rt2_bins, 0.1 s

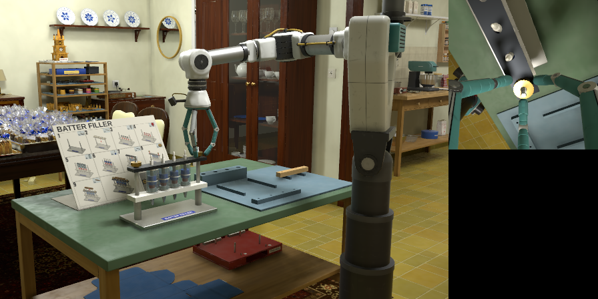R 563 -86 188, 0 0 -100, 22 -97 0, 37, tips 0 -25 199, 21 12 200, -21 12 199. Base. Camera -200 1322 507, 42 -89 -19, -90 -43 0

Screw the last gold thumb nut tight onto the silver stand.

0 128 128 128 128 128 169 202 128 128 128 128 128 128 128 128 128 128 128 128
